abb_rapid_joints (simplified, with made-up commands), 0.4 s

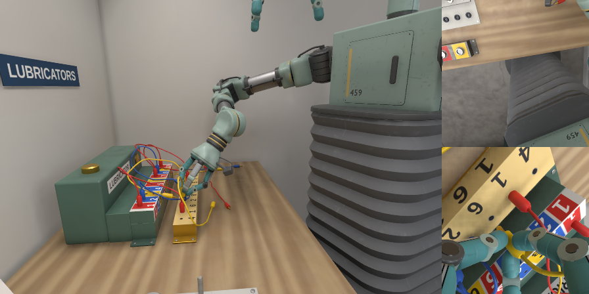R joints 72 52 -101 121 46 -79 110, 539 -243 96, 66 1 -75, 75 -1 66, 11, tips 0 -17 147, 11 -1 143, -13 2 145. L joints 129 9 -84 85 -98 129 -53, 383 -22 518, 0 0 -100, 0 -100 0, 142, tips 0 82 147, 71 -41 147, -71 -41 147. Torso joints 479. Base. Camera 713 441 384, -39 -89 -23, -91 40 -3
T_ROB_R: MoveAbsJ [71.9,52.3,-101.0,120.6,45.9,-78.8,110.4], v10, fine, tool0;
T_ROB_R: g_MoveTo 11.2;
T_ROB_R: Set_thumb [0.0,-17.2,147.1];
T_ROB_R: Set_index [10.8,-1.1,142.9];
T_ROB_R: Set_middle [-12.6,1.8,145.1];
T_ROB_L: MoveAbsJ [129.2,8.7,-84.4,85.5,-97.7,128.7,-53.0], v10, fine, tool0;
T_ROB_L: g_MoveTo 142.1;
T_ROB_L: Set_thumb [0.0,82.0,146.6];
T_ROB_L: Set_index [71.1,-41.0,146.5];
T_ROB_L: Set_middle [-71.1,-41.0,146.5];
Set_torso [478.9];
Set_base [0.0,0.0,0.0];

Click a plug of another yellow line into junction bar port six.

T_ROB_R: MoveAbsJ [71.8,52.4,-101.0,120.7,45.6,-78.7,110.5], v10, fine, tool0;
T_ROB_R: g_MoveTo 0.0;
T_ROB_R: Set_thumb [0.0,-16.4,146.7];
T_ROB_R: Set_index [-6.0,-1.7,134.3];
T_ROB_R: Set_middle [6.2,-3.2,134.9];
